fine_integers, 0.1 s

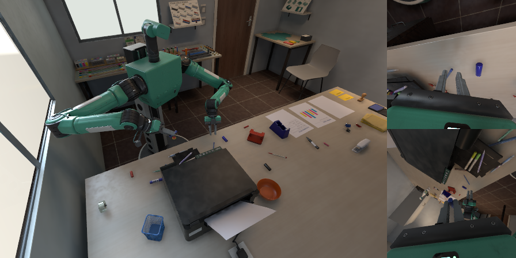R 498 -336 329, 45 64 -62, -82 1 -58, 11. L 517 36 61, 29 -31 -90, 74 68 1, 23. Base. Camera 990 -765 927, -47 58 -67, 79 62 -2
49753,-33604,32857,-17506,14040,714,1089,51674,3630,6077,10978,24938,-2358,2280,0,0,0

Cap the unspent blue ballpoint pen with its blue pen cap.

49738,-33553,32869,-17482,14048,704,0,51658,3641,6086,10976,24935,-2355,2280,1798,2953,-1009
